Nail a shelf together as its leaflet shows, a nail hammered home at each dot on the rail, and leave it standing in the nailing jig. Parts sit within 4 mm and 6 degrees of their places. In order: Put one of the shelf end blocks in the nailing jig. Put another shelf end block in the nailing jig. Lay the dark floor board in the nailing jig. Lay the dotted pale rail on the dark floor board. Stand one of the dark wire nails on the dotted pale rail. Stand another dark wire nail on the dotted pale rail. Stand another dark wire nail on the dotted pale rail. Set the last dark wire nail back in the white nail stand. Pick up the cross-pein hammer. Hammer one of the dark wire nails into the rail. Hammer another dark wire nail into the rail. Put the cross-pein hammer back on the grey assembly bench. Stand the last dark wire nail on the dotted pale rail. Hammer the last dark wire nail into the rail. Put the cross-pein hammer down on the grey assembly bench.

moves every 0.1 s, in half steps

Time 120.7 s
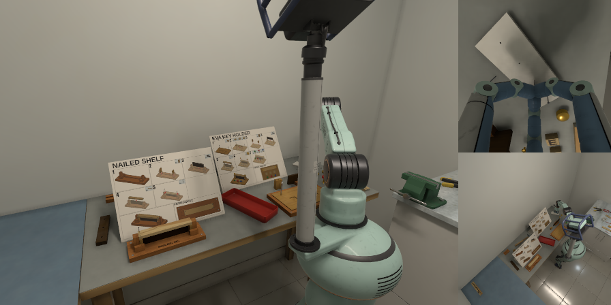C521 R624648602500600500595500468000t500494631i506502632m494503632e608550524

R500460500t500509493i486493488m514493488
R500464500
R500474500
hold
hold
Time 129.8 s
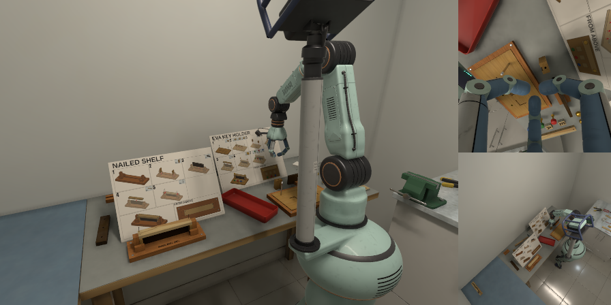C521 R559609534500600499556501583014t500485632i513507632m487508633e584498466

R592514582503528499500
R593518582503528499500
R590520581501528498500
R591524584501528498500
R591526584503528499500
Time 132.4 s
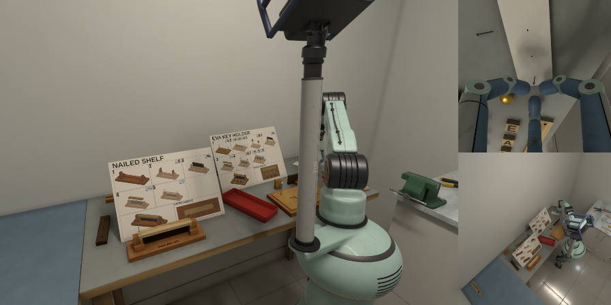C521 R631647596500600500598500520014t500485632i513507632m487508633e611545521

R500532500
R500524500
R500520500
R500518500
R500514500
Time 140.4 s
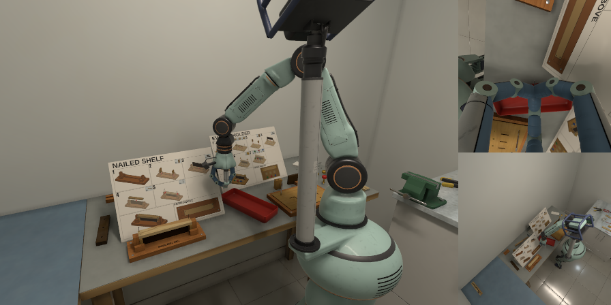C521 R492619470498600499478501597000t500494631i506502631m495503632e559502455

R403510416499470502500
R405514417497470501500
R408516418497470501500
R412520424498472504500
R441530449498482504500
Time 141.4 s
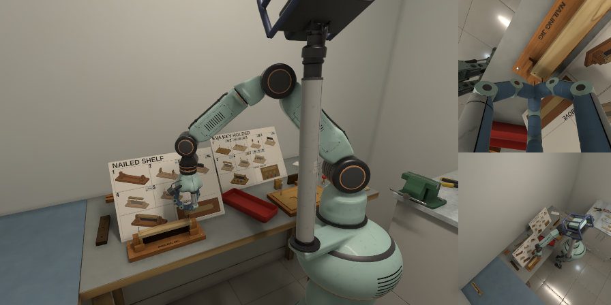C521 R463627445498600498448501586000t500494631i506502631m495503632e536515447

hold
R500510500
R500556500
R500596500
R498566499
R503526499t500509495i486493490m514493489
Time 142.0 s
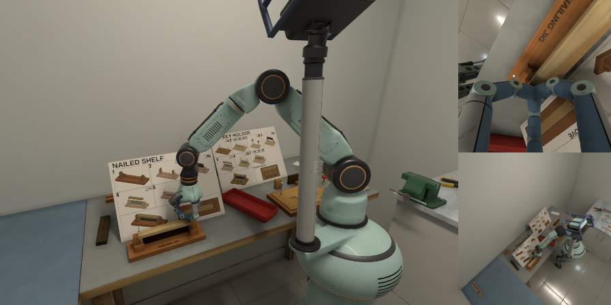C521 R463637445497600498448501586000t500493629i506502629m495503630e531519447

R500516500t500507497i489495493m511494493
R500510500t500504499i492497496m507496496
R500510500t500502501i496499499m504498499
Rt500501501i497500499m503499499
hold
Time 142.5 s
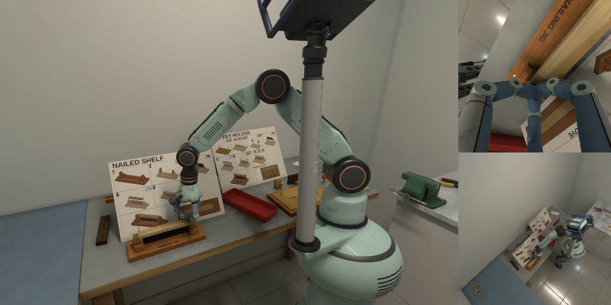C521 R463637445497600498448501586000t500493630i506502630m495503630e532519447

hold
R500506500i498500500m502499500
R500502500t500500501i500499500m500499500
Rt500498500i502501500m498501500
Rt500495500i504502500m496502500
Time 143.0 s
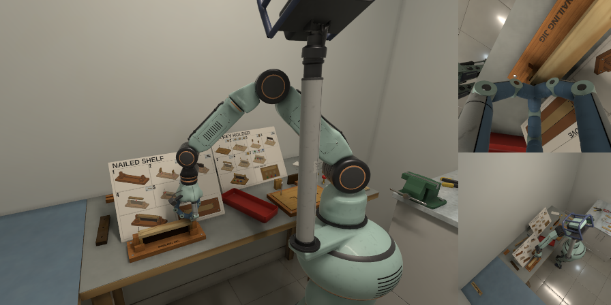C521 R463637445498600498448501586000t500493630i506502630m494503630e532519447

Rt500494500i505503500m495503500
Rt500496501
Ri505503502
hold
Ri505502503
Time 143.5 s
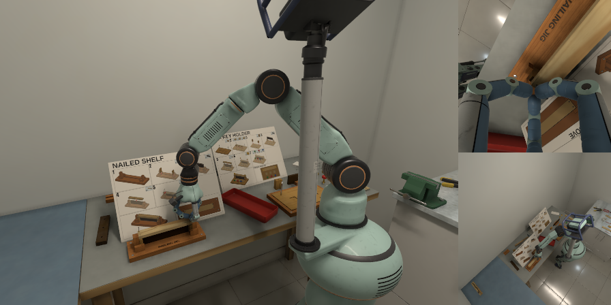C521 R464637445498600498448501586006t500488630i509505628m490506630e532519447

Ri505502503
Ri506502503
Ri506502504
R500498496t500499501i502501502m499501501
R502498494t500498502m498501502
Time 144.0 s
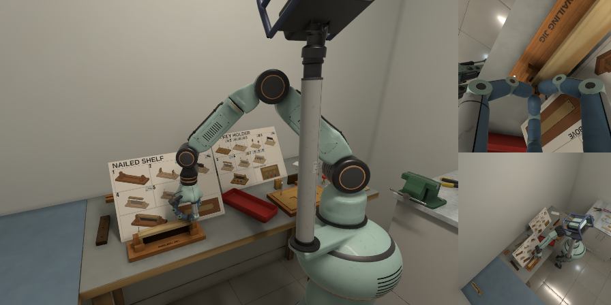C521 R463637444498600498448501586010t500488630i514507632m489506630e532519447

Rt500497502i499501500m498502502
R501500498m498501501
hold
hold
R499486502
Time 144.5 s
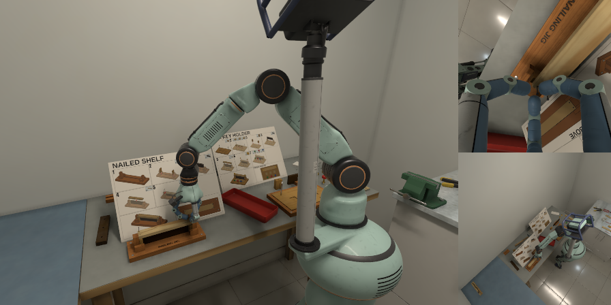C521 R464637444498600498448501586014t500485632i513508632m487507632e532519447

R501470503
R508454506500504500500
R523446512500512500500
R557450528498530499500
R590460544498546499500
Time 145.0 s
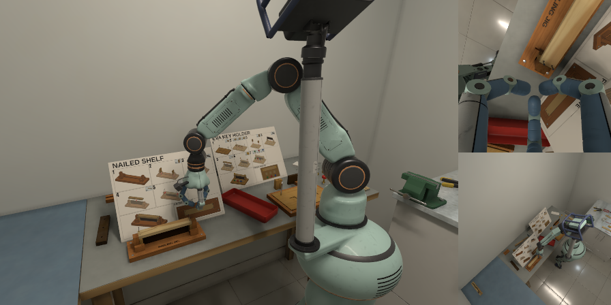C521 R472624448497600497463501593014t500485632i513508632m487507632e541511448

R606466553501554498500
R609470555501556498500
R606476557501556498500
R606478562502556496500
R603480565502556496500
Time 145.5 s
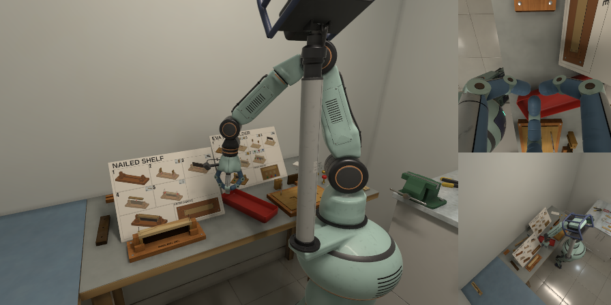C521 R502617464497600499514501599014t500485632i513508632m487507632e566499452

R602484567501558498500
R602486573499558497500
R600490577499558497500
R596494577502558496500
R592496580502558496500
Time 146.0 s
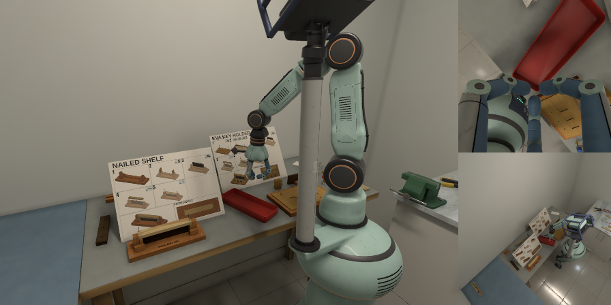C521 R529614484497600500564502577014t500485632i513508632m487507632e585494451

R593498584502558496500
R591502588502558496500
R588506591501558498500
R584510594501558498500
R580512594502556496500
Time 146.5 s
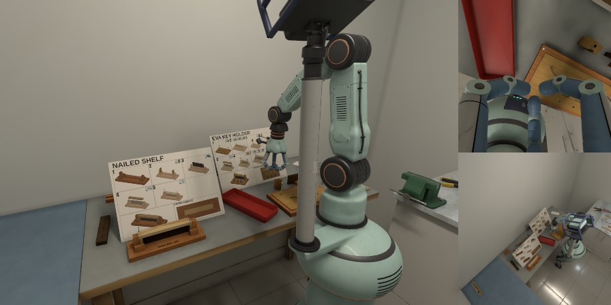C521 R553615508498600500595502532014t500485632i513508632m487507632e589494452

R580514599502556496500
R576518599502556496500
R574522603501556498500
R571524604501556498500
R571526606501554498500
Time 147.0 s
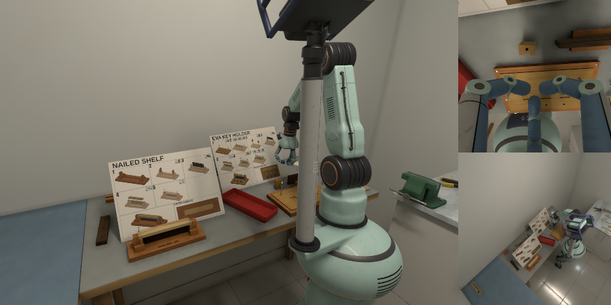C521 R573620535499600500598501480014t500485632i513508632m487507632e586498469

R564530605501552498500
R564532607501554498500
R561534608501552498500
R557536606501550498500
R555538607501550498500
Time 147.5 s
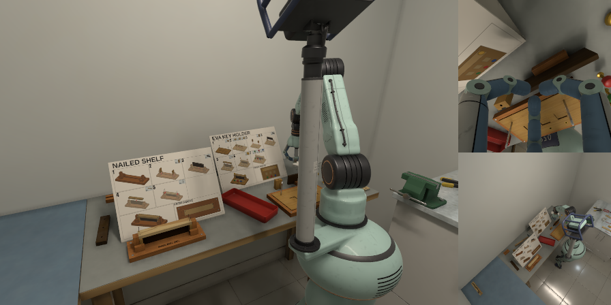C521 R590629563499600499577500436014t500485632i513508632m487507632e590510493

R552540609501548498500
R549542610503548499500
R548546607503548499500
R543552598503542499500
R537558587502536501500
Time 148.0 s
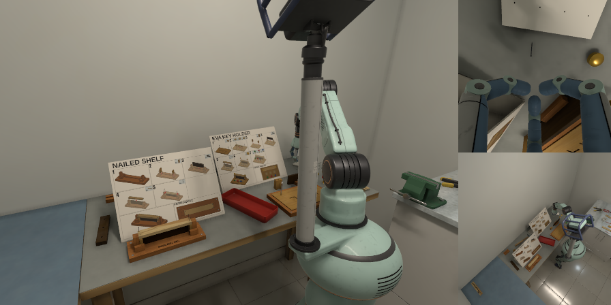C521 R603641591500600499543500410014t500485632i513508632m487507632e596531515

R523556555502524501500
R509548521
R500528504
R497510501501500498500
hold
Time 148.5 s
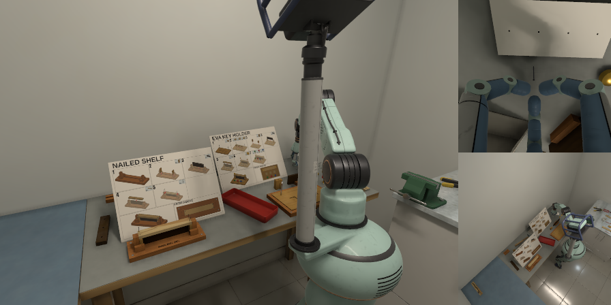C521 R605649595500600500536500407014t500485632i513508632m487507632e598542521

hold
R500514500
R500526500
R497530501
R497526501
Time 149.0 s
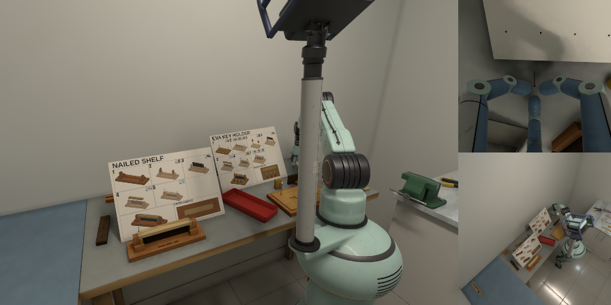C521 R605654595500600500536500407014t500485632i513508632m487507632e598544522

R499520502
R500514500
R500512500
R500510500
hold
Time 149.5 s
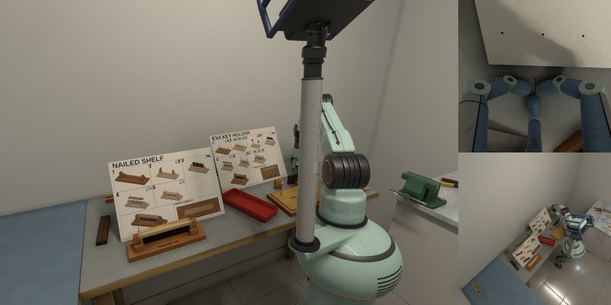C521 R605658596500600500536500407014t500485632i513507632m487507632e598547524

Rt500499501i500500501
Rm500501501
hold
Ri501500501
R500504500
hold
Rt500499501i501501501m499501501
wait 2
Rt500505500i496498500m504498500
hold
Rt500505500i496497500m504497500
Rt500504500i496498500m504498500
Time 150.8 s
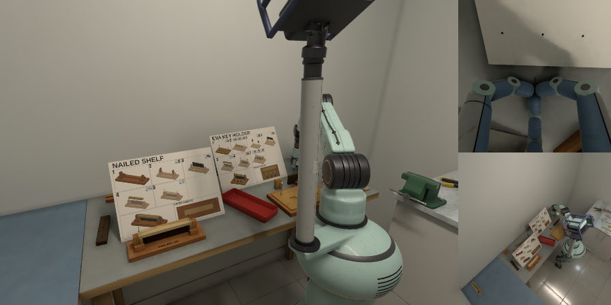C521 R605658596500600500536500407004t500490632i509505632m491505632e598547524

Rt500504500i496498500m504498500
Rt500504500i496498500m504498500
Rt500504500i496498500m504498500
Rt500502499i497498498m503498498
R501506498t500504497i495496496m505496496
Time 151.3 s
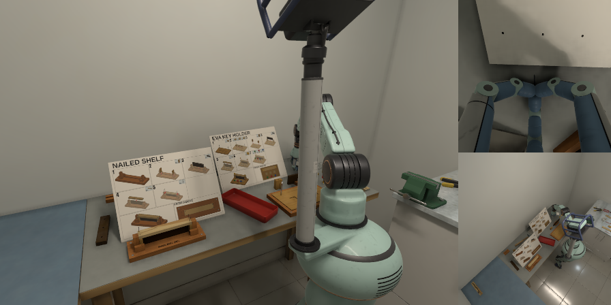C521 R605657596500600500536500407000t500493633i507504633m493504633e598547524

Ri494496496m506496496
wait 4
R500502500
R500500500
R500496500
R500494500
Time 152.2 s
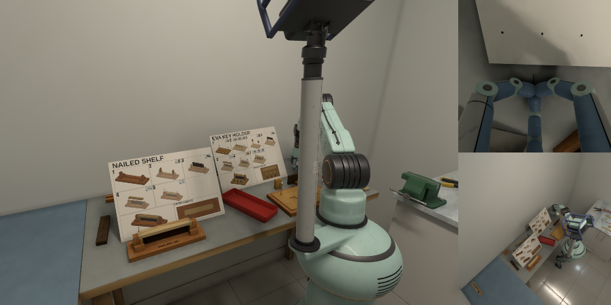C521 R605657596500600500536500407000t500492633i507504633m493504633e598546523

R500490500
R500488500t500505497
R500488500
R502490501
R502494501
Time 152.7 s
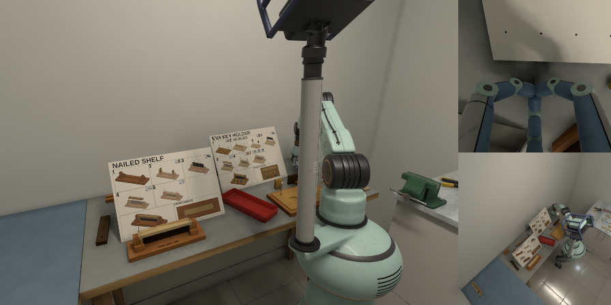C521 R605654596500600500536500407000t500493633i507504633m493504633e598545523

R500498500
hold
hold
R500488500
R500478500
R502472501500494500500
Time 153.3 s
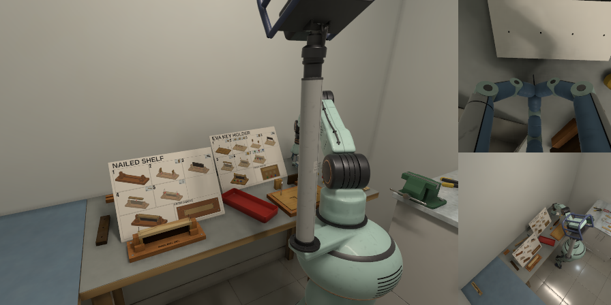C521 R605651596500600500537500407000t500493633i507504633m493504633e598543522

R506474502500486500500
R510482506500472500500
R513492510500458500500
R515498511500450500500
R517498511500450500500
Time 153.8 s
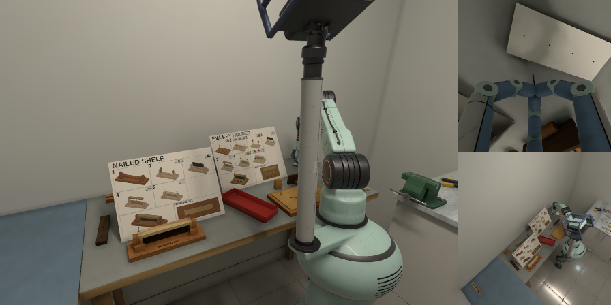C521 R608647598500600500566500425000t500493633i507504633m493504633e599543522

R517498511500450500500
R517498511500448500500
R517498511500448500500
R517498511500450500500
R515498511499450497500
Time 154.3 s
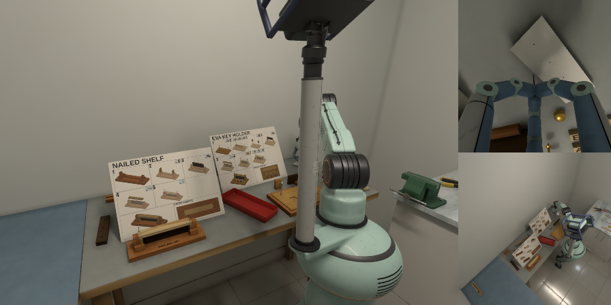C521 R613647601500600500593500465000t500493633i507504633m493504633e602546523

R512498512497450497500
R511498511494452493500
R511500509494452493500
R511498511494450493500
R511498511494450493500
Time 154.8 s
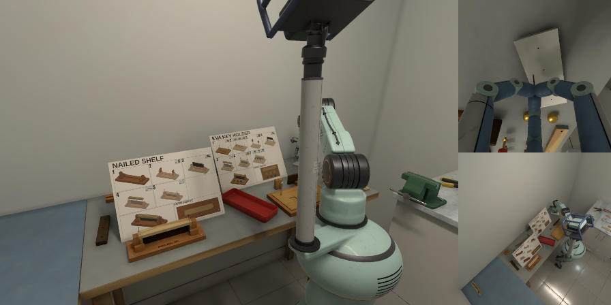C521 R616646604507600496599493511000t500493633i507504633m493504633e602551525

R511500511495452491500
R511500509493450491500
R511500509492450492500
R511498511494452493500
R511498511495452491500
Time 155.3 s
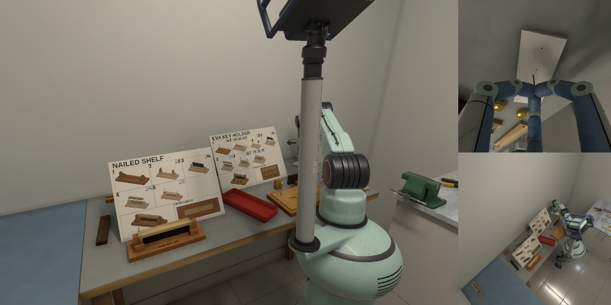C521 R620645606516599496583489555000t500493633i507504633m493504633e601556527

R511500509496452490500
R512500512499450487500
R512500512502452484500
R511500511505454483500
R512500514506454481500
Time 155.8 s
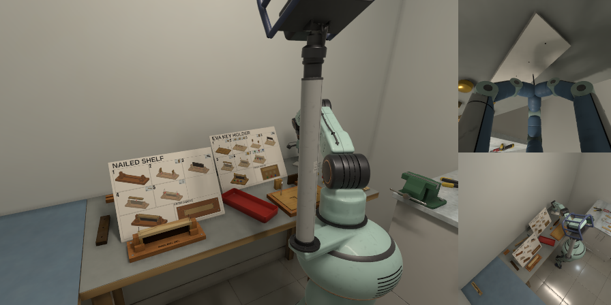C521 R623645610530595507547479586000t500493633i507504633m493504633e599553526

R512500514507454479500
R512500514509454480500
R512500512509456480500
R514500512509456480500
R514502512509456480500
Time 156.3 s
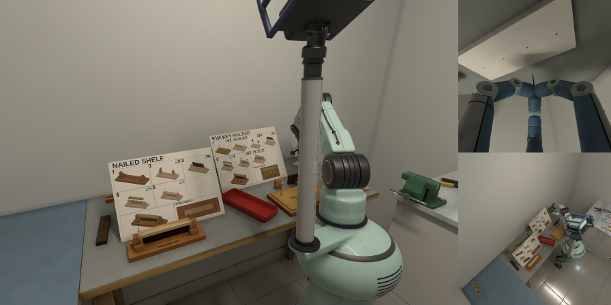C521 R627645614541587529502467594000t500493633i507504633m493504633e597545523

R514502512509456480500
R513504510511458479500
R510510506512462477500
R503518499514476478500
R495520496516490483500
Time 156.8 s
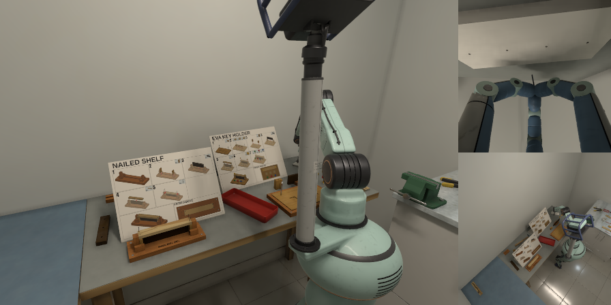C521 R630648616544574551466461586000t500493633i507504633m493504633e597542521

R494512498510498491500
hold
hold
hold
hold
R498506499
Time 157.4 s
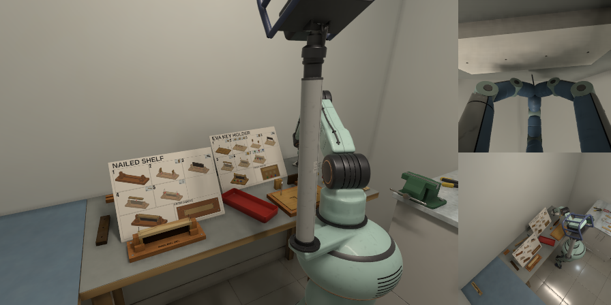C521 R629649616546571553465460584000t500493633i507504633m493504633e596543522

R499510497
R497508497
R496504494
R496502494
R496500494
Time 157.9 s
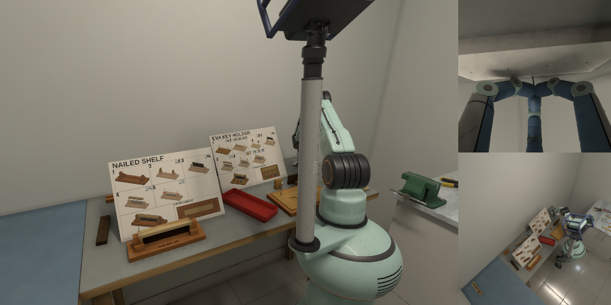C521 R628651615546571553465460584000t500493633i507504633m493504633e595543522

R496498494
R496498494
hold
hold
hold
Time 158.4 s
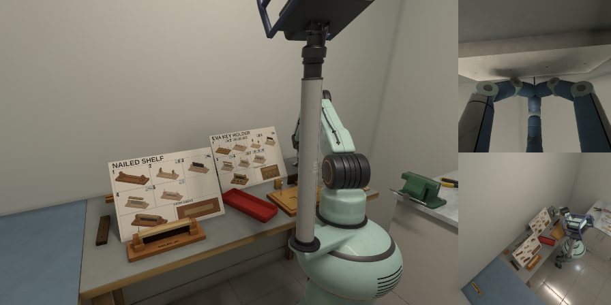C521 R628650614546571553465460584000t500493633i507504633m493504633e595542521

R499500497499500502500
R496500494496500505500
R496500494493500506500
R495498496494500504500
R495498496494500504500
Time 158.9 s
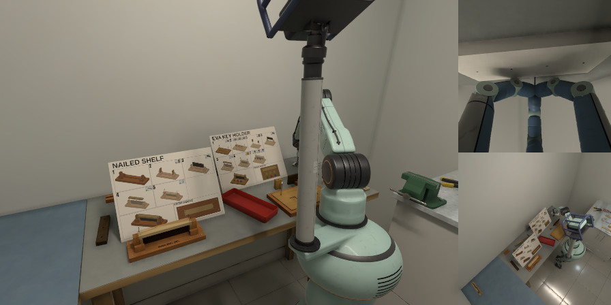C521 R627650613544575550466462586000t500493633i507504634m493504633e595541521

R495498496494500504500
R497500497497500503500
R499500497
hold
hold
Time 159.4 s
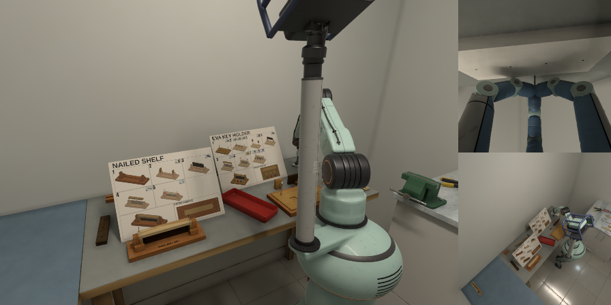C521 R626650612542576549467463587000t500493633i507504634m493504633e595541521

hold
R502496501
R501490503
R501484503
R501482498
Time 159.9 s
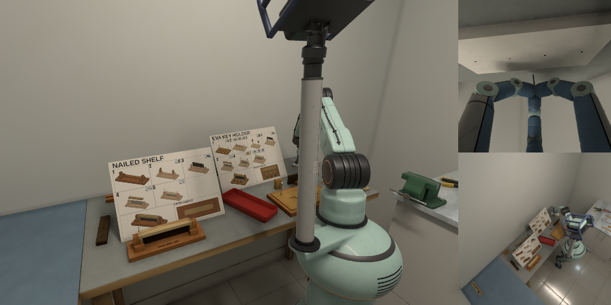C521 R626648613542576549467463587000t500493633i507504634m493504633e595540520

R499486487502498496500
R497492475503496493500
R495496472501494492500
R495498470501494492500
R497500471501496492500
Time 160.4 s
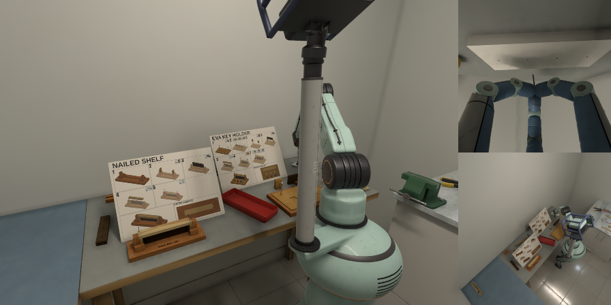C521 R625646606545573552460464584000t500493633i507504634m493504633e594535517

R496504472501496492500
R496508483
R499510493501498498500
R501508498
hold
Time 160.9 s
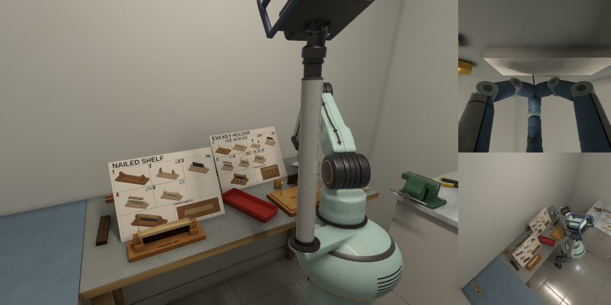C521 R625648603546571554457465583000t500493633i507504634m493504633e593534516

hold
hold
R499504502505502498500
R500506504510504496500
R500508504512506496500
R500506504512506498500
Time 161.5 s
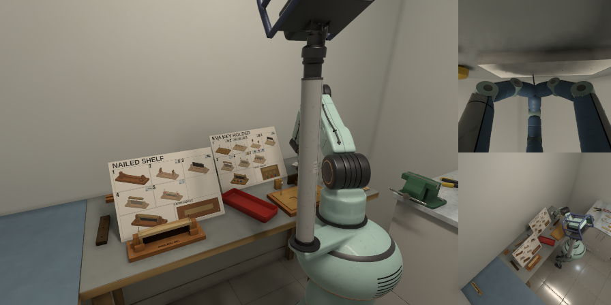C521 R625649604549566557460459582000t500493633i507504634m493504633e592536518

R499504502507502499500
hold
R500500500
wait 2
R500502500
R500506500
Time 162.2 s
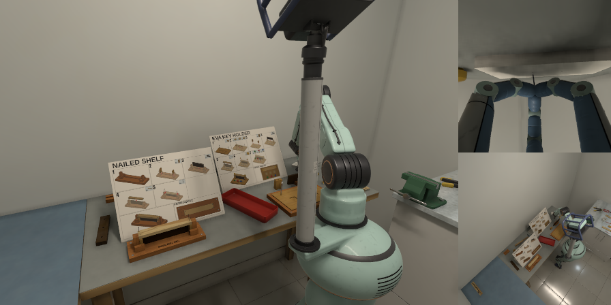C521 R625649604550564558460458581000t500493633i507504634m493504633e592537518

hold
hold
hold
R501500503
R503500503
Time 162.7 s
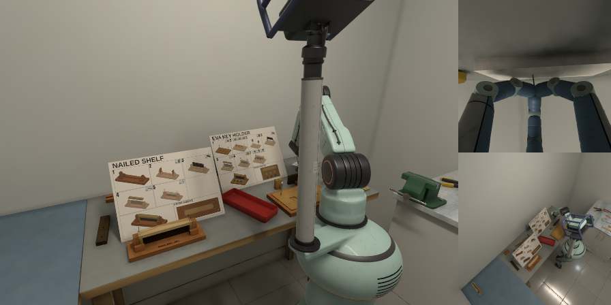C521 R625650604550564558460458581000t500493633i507504634m493504633e592538519

hold
hold
hold
R500502500
R500504500
hold
